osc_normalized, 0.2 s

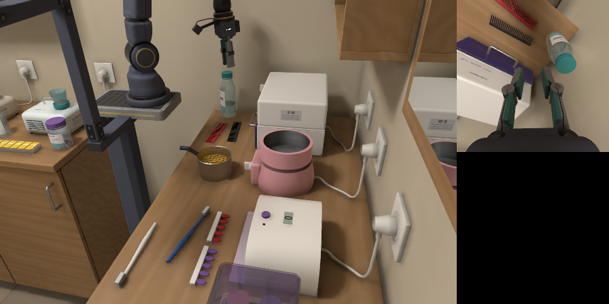R 309 221 231, 7 0 -100, -57 82 -4, 28. Camera 597 -902 568, -22 83 -51, 97 24 -4

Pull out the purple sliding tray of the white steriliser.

[0.078, -0.069, -0.085, -0.022, -0.033, 0.221, 0.49]
